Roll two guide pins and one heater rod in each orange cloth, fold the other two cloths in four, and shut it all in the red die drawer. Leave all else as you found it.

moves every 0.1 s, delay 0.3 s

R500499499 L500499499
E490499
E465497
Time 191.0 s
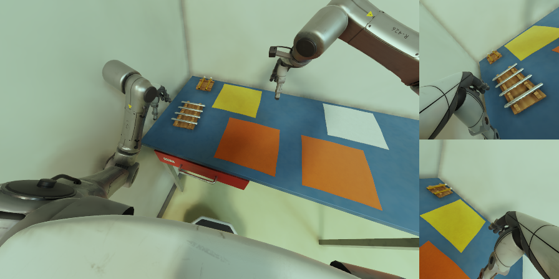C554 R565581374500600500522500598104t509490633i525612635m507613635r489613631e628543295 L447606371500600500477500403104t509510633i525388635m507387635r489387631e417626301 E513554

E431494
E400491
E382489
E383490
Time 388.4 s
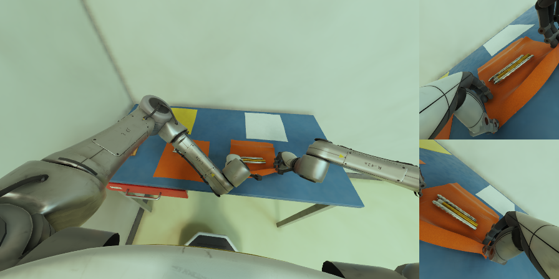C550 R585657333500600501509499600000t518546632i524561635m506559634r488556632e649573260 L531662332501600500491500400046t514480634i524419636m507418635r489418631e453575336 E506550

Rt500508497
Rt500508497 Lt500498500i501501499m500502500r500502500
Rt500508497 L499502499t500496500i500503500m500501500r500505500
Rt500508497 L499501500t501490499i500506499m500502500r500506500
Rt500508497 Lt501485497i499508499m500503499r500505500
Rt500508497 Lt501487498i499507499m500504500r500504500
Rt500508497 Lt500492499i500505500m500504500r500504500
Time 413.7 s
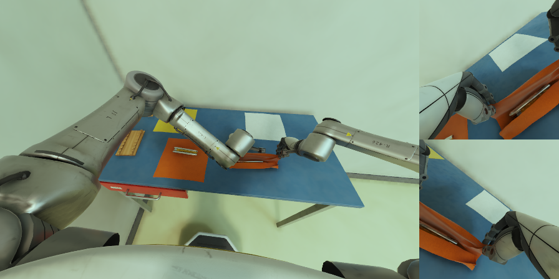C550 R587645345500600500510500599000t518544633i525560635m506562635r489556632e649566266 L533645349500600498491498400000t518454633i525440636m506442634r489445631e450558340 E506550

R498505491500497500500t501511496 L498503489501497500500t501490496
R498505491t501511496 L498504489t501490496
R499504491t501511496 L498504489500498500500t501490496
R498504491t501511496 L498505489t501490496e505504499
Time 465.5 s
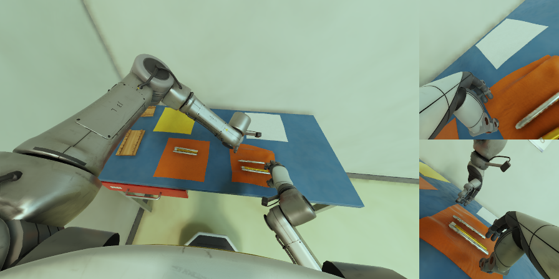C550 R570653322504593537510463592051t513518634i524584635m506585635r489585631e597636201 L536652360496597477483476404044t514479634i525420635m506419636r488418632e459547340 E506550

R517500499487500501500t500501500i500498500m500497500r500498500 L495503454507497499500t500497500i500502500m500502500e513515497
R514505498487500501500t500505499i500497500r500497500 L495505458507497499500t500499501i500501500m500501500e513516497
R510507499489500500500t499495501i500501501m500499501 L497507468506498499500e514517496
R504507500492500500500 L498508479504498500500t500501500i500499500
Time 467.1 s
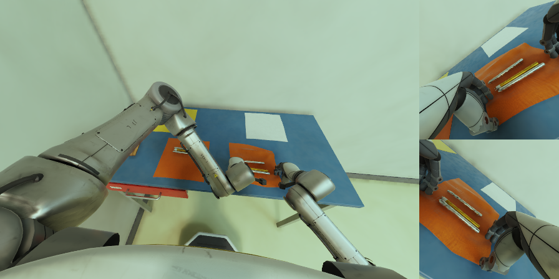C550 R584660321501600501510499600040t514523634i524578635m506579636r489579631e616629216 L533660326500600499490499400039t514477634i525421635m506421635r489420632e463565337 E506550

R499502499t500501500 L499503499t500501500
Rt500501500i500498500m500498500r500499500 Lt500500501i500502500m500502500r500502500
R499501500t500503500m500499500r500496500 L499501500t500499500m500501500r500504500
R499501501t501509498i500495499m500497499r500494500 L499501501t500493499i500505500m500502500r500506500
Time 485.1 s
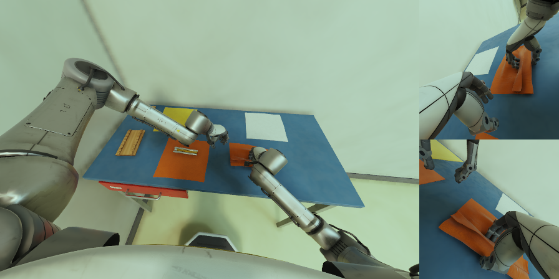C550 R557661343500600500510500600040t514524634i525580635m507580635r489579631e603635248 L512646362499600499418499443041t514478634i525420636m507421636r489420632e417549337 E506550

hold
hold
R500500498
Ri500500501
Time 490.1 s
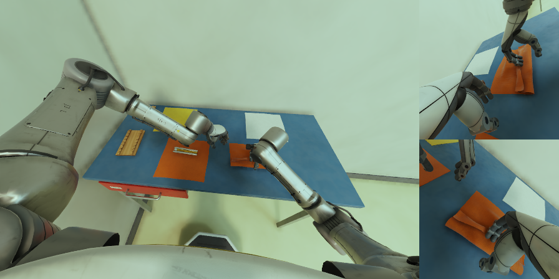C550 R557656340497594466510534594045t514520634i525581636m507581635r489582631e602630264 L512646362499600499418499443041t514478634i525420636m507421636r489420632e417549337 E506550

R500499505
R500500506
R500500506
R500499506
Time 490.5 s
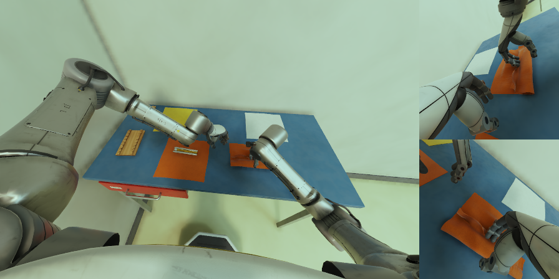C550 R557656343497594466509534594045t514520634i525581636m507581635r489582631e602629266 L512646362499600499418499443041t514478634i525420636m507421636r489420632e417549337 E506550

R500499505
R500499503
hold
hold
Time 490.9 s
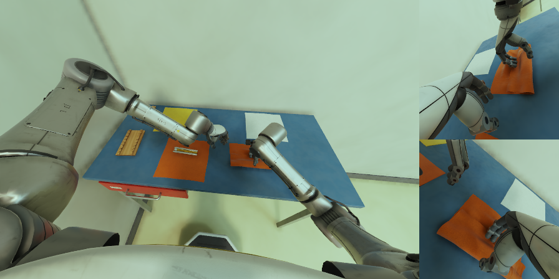C550 R557656346497594466509534594045t514520634i525581636m507581635r489582631e602629268 L512646362499600499418499443041t514478634i525420636m507421636r489420632e417549337 E506550

hold
hold
R501493497500501500500
R501487495500503500500
R501489492501505500500
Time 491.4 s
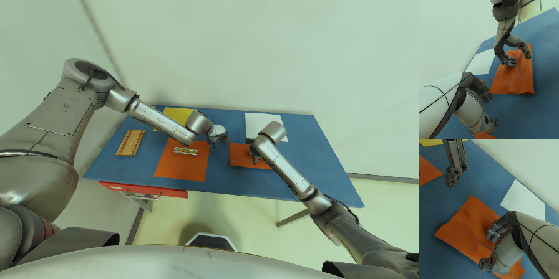C550 R557656347497594466510534594045t514520634i525581636m507581635r489582631e601628269 L512646362499600499418499443041t514478634i525420636m507421636r489420632e417549337 E506550

R502494489501506500500
R505498484501507500500
R507500480502507499500
R507501481502508499500
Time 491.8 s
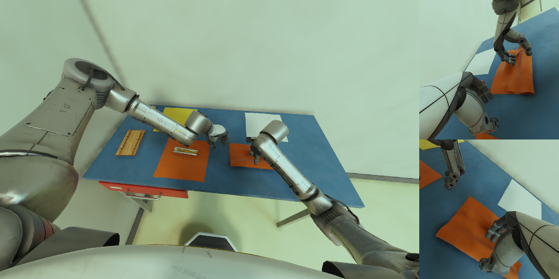C550 R558652345496594467513533593045t514520634i525581636m507581635r489582631e601629268 L512646362499600499418499443041t514478634i525420636m507421636r489420632e417549337 E506550

R506502486502508499500
R506506491502507499500
R505510494501505499500
R505509496501504499500
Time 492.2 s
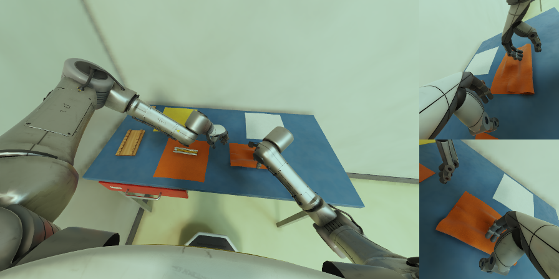C550 R560652338493595470524531592045t514520634i525581636m507581635r489582631e602631261 L512646362499600499418499443041t514478634i525420636m507421636r489420632e417549337 E506550

R505505498502504500500
R507502500
R508500502
R508500504
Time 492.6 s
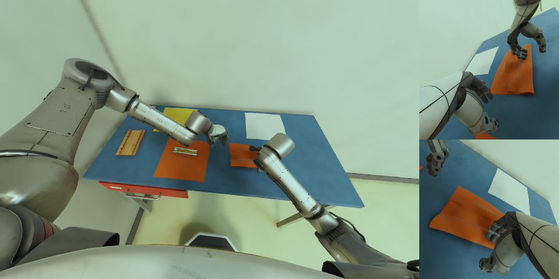C550 R563656336491596473532528590045t514520634i525581636m507581635r489582631e602633256 L512646362499600499418499443041t514478634i525420636m507421636r489420632e417549337 E506550

R509500505
R510500505
R510500505i501503500
R509500504
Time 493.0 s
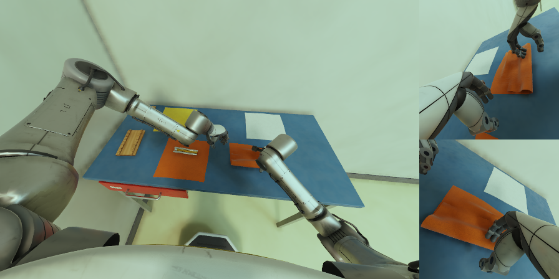C550 R566657337490596475534527590044t514520634i525580635m507581635r489582631e604633255 L512646362499600499418499443041t514478634i525420636m507421636r489420632e417549337 E506550

R509500503
R510500503i500503500
R510500503m500501500
R510500502e507495503
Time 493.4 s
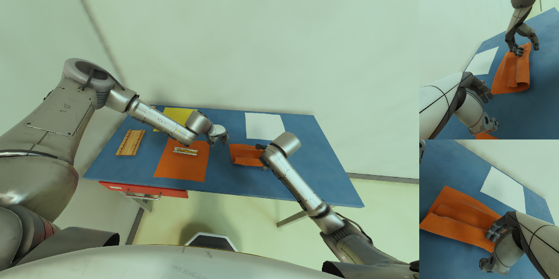C550 R570657340490596475534527590044t514520634i525580635m507581635r489582631e606632256 L512646362499600499418499443041t514478634i525420636m507421636r489420632e417549337 E506550

R510500502
R509500503i499502501
R509500503m499501501
R508500504
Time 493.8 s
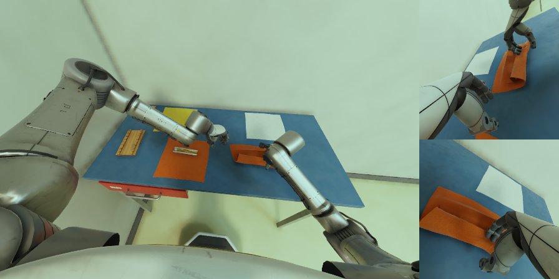C550 R574657341491596474534527590045t514520634i525581635m507581635r489582631e608630256 L512646362499600499418499443041t514478634i525420636m507421636r489420632e417549337 E506550

R508500505
R507500506
R507500506
R507500506
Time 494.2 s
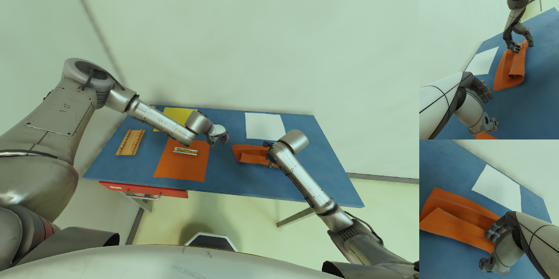C550 R578657343490596475534527590045t514520634i525581636m506582635r489582631e610629256 L512646362499600499418499443041t514478634i525420636m507421636r489420632e417549337 E506550

R507500506m501500500
R504500504
Ri501502500
hold
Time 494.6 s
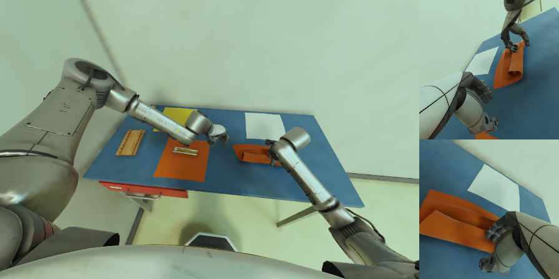C550 R581657346490596474534527590045t514520634i524581636m506582636r489582631e611628258 L512646362499600499418499443041t514478634i525420636m507421636r489420632e417549337 E506550

hold
hold
R499493499501499499500t500501500i500501500m500499500r500499500
R499488498502498499500t500502500i500499500m500498500r500498500
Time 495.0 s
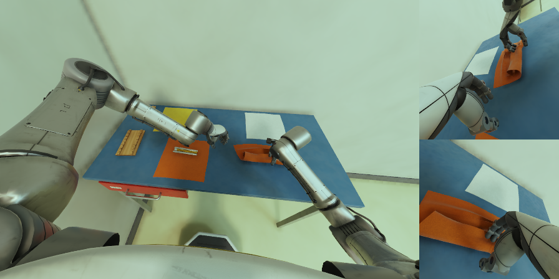C550 R582657347490596475534527590045t514520634i525581635m507582636r489582631e611627258 L512646362499600499418499443041t514478634i525420636m507421636r489420632e417549337 E506550

R499489498504496498500m500499500r500495500
R496493497506495498500t500506499i499495499m500498499r500494500
R490496496507494498500t500502500i500497500m500497500r500498500
R484498494508493498500t501504500i500495500m500495500r500497500
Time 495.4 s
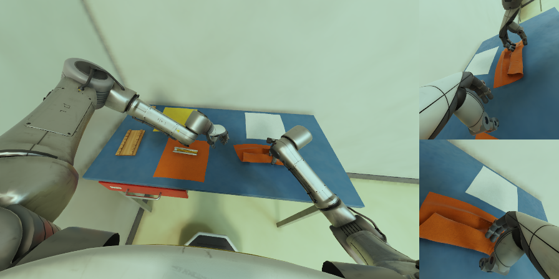C550 R582655347492597476533526591044t514521634i525582636m507581636r489581631e612627258 L512646362499600499418498443041t514478634i525420636m507421636r489420632e417549337 E506550

R481499494509492498500r500496500
R480499494509492498500t501503500i500495500m500495500r500495500
R484501494508494498500t501504500i500495500m500495500r500495500
R488502494508495499500i500495500m500495500r500495500
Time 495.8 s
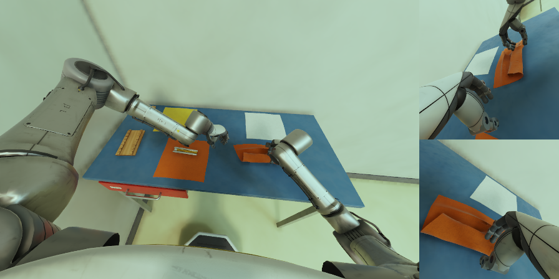C550 R579653346497599485525515596037t514525634i525577635m507578635r489577631e613628254 L512646362499600499418498443041t514478634i525420636m507421636r489420632e417549337 E506550

R491504494507495500500t501503500i500495500m500495500r500496500
R492505495506496500500t501503500i500495500m500495500r500496500
R494506496505497499500t501503500i500496500m500496500
R496505497504497499500t501503500
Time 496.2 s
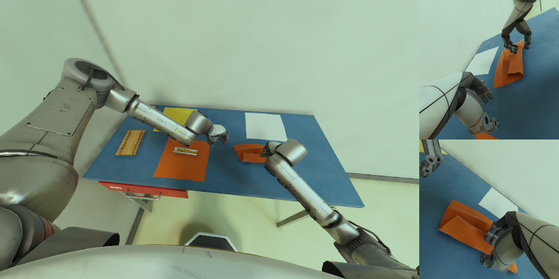C550 R572654344500600499515501599025t515529634i525570635m507571635r489570631e612630247 L512646362499600499418499443041t514478634i525420636m507421636r489420632e417549337 E506550

R498506498t501504500
R499506499t500501500i500499500m500499500
R499505500t500504499i499496499m500498499
R499504499t500501500i499500500m500499500
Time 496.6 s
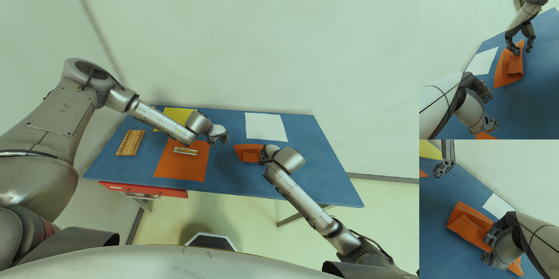C550 R570656343501600505510495599018t516532634i525566635m507566635r489567631e612631243 L512646362499600499418499443041t514478634i525420636m507421636r489420632e417549337 E506550

R499502499t500502500i500499500
R500500501t500505499i500498500m500499500r500494500
R500500503t500500501i501502501m500501500r500499500
R500500505r500501500
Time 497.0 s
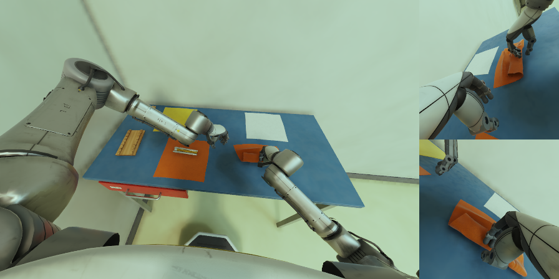C550 R570659343501600505510495599013t516535634i524564635m507565635r489567631e611632242 L512646362499600499418498443041t514478634i525420636m507421636r489420632e417549337 E506550

R500500506i501505501r500503500
R500500508t500499500i501506501
R500500508e501497510
R500501508i500505501
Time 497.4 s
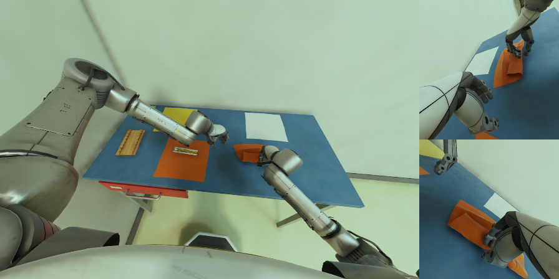C550 R570659345501600505510494599011t516536634i524562635m507565635r489565631e611632243 L512646362499600499418499443041t514478634i525420636m507421636r489420632e417549337 E506550

R500500508
R500500507m499501501
R500500507
R500501507
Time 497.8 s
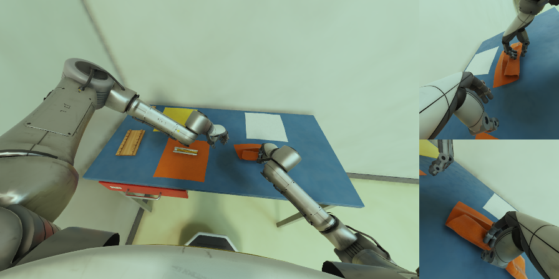C550 R570659349501600505510494599014t516535634i525566635m507565635r489566631e611631247 L512646362499600499418499443041t514478634i525420636m507421636r489420632e417549337 E506550

R500501507m501500500
R500501506m501500500
R500500506
R500501506
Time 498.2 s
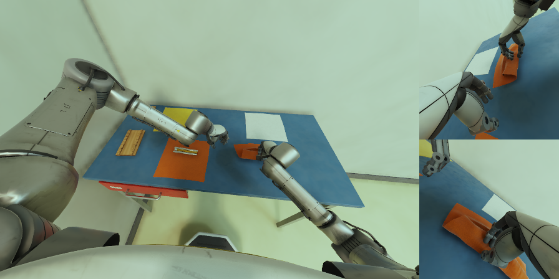C550 R570659352501600506510494599014t516536634i525566635m506566635r489566631e610631250 L512646362499600499418499443041t514478634i525420636m507421636r489420632e417549337 E506550

R500501507i501502501
R499501507m500501500
R499501507
R499502506
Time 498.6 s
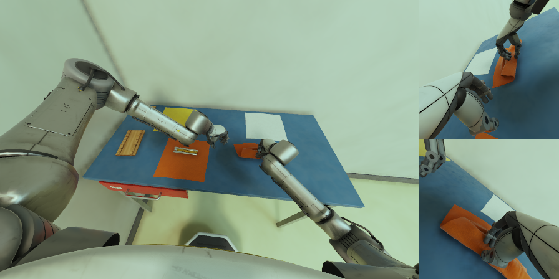C550 R570659355501600506510494599014t516536634i524565635m507565635r489566631e610630252 L512646362499600499418499443041t514478634i525420636m507421636r489420632e417549337 E506550

hold
Ri500503501
R500502499
Rm500501501
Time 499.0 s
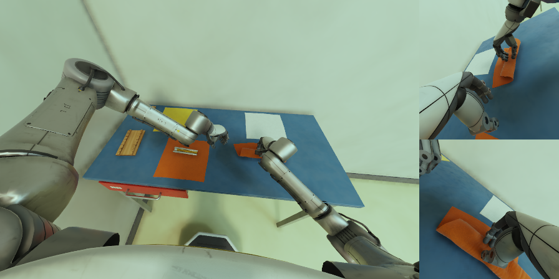C550 R570658358501600506510494599014t516535634i525566635m507565635r489566631e609630255 L512646362499600499418499443041t514478634i525420636m507421636r489420632e417549337 E506550

hold
hold
hold
hold
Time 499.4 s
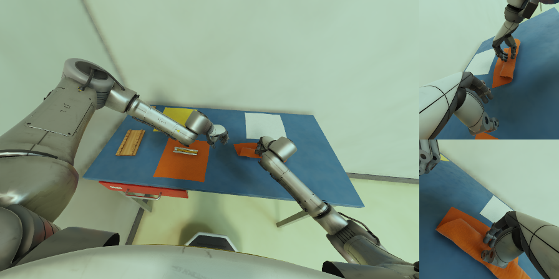C550 R570658359501600506510494599014t516536634i525566636m507566635r489566631e609630255 L512646362499600499418499443041t514478634i525420636m507421636r489420632e417549337 E506550

R500501502i500501500
R500501505m499501501
R500501506
R500501506
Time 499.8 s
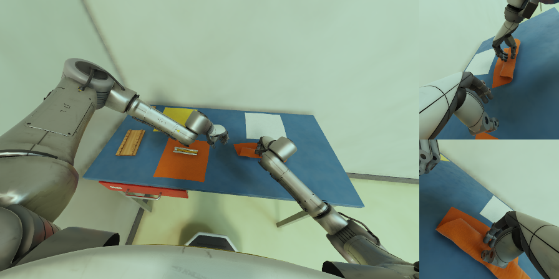C550 R570658359501600506510494599014t516536634i525567636m507565635r489566631e609630256 L512646362499600499418499443041t514478634i525420636m507421636r489420632e417549337 E506550

R500501506i500499500m500501501
R500501507i500498500
R500501507m501500500
R500501507t500501500
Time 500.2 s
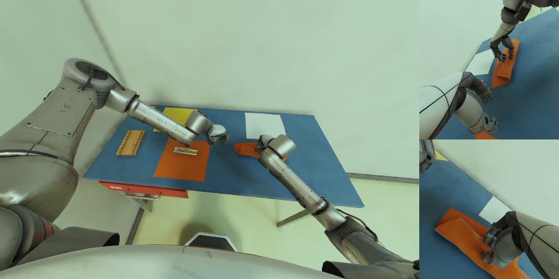C550 R570658362501600505510495599016t516535634i525567636m506566636r489566631e609629258 L512646362499600499418499443041t514478634i525420636m507421636r489420632e417549337 E506550

R500501506
R500501506
R500501506m500500499
R500501506
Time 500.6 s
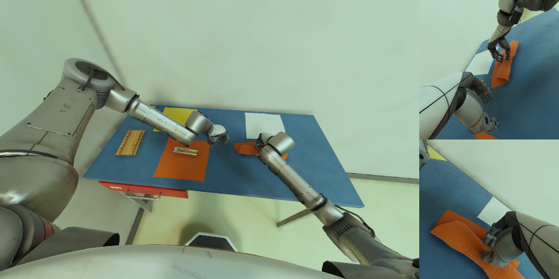C550 R570658365501600505510495599014t516535634i525566636m507566636r489566631e608629260 L512646362499600499418498443041t514478634i525420636m507421636r489420632e417549337 E506550

R500502507
R500502507
R499502506
R499502505
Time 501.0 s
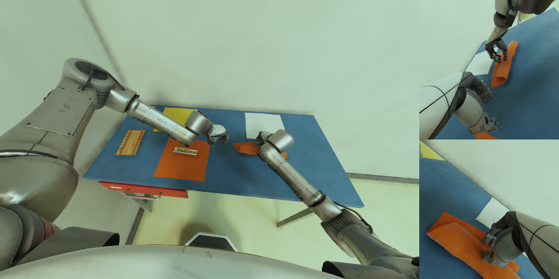C550 R571658368501600505510495599014t516536634i525566636m507566635r489566631e607628263 L512646362499600499418499443041t514478634i525420636m507421636r489420632e417549337 E506550

R499501503t500499501
hold
hold
hold
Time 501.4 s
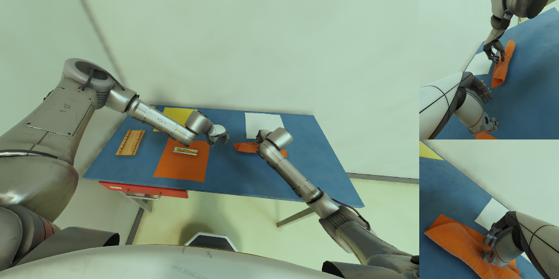C550 R571658371501600505510495599014t516536634i525566636m507566635r489566631e607628265 L512646362499600499418499443041t514478634i525420636m507421636r489420632e417549337 E506550

Rt500499500
hold
hold
R500496499
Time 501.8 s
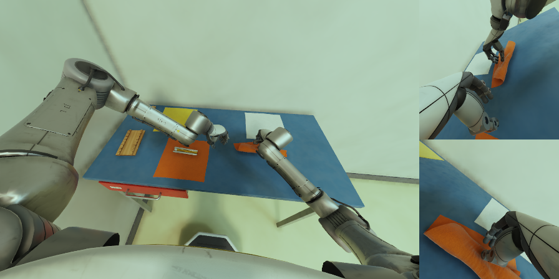C550 R571658371501600505510495599014t516536635i525566636m507566635r489566631e606627265 L512646362499600499418499443041t514478634i525420636m507421636r489420632e417549337 E506550

R500489498
R500485498
R500486498e504495505
R500490492500502500500e504498500
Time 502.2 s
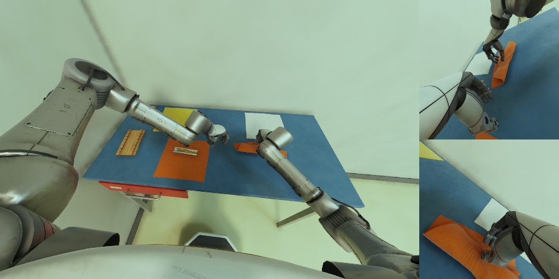C550 R571657371501600505510495599015t516535635i525566636m507566635r489566631e606627265 L512646362499600499418499443041t514478634i525420636m507421636r489420632e417549337 E506550

R501493484500504500500
R502495479500505500500
R502497478500504500500
R501501480500503500500
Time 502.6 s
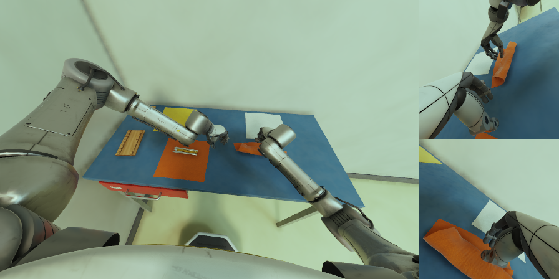C550 R571652368501600505512495599015t516535635i525566636m507566635r489566631e608626266 L512646362499600499418499443041t514478634i525420636m507421636r489420632e417549337 E506550

R501504483
R500507487
R500508492
R500508495
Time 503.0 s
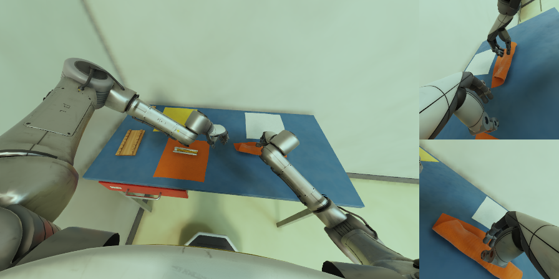C550 R572652360501600506517494598015t516535635i525566636m507566635r489566631e609629259 L512646362499600499418499443041t514478634i525420636m507421636r489420632e417549337 E506550

R500507497
R500507498
R500506499
R500504499
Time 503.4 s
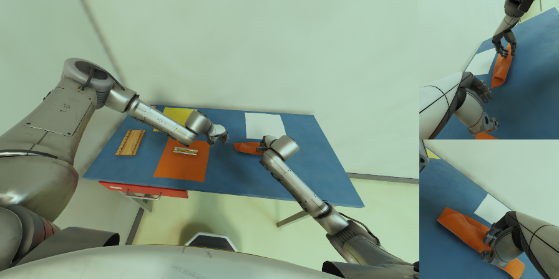C550 R572656357501600506517494598015t516535635i525566636m507566635r489566631e609630255 L512646362499600499418498443041t514478634i525420636m507421636r489420632e417549337 E506550

R500502499
R500500501
R500499503
R500500504
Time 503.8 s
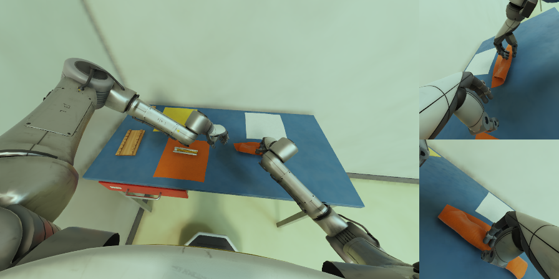C550 R572658357501600505517494598015t516535635i525566636m507566635r489566631e608631254 L512646362499600499418499443041t514478634i525420636m507421636r489420632e417549337 E506550

R500500506i500501499
R501499507
R501499508
R501499509i500502501
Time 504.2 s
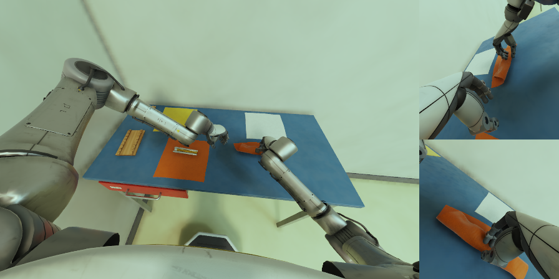C550 R573658359501600505517494598014t516535635i525564635m507566635r489566631e608631255 L512646362499600499418499443041t514478634i525420636m507421636r489420632e417549337 E506550

R501499510
R500499510m500500501
R500499509
R501499509i500499500
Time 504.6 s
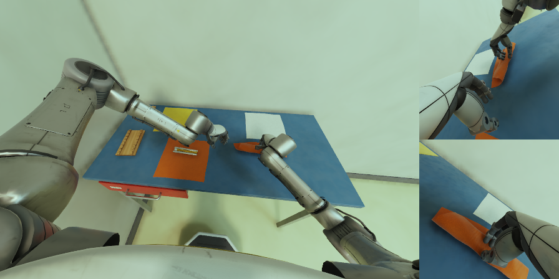C550 R573658363501600505517494598015t516535635i525566635m507566635r489566631e608630258 L512646362499600499418499443041t514478634i525420636m507421636r489420632e417549337 E506550

R501499509t500501499
R500499508
R500499507e501495509
R501500507
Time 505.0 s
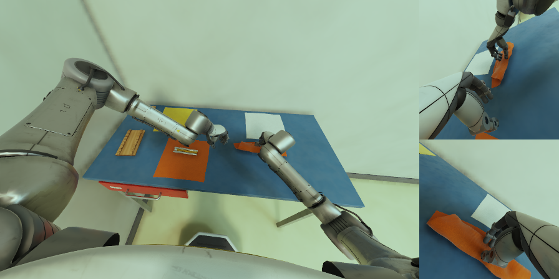C550 R574658367501600505517495598015t516534635i525566635m507566636r489566631e607629261 L512646362499600499418499443041t514478634i525420636m507421636r489420632e417549337 E506550

R501500507t500502500
R500499507
R501499508
R501500508
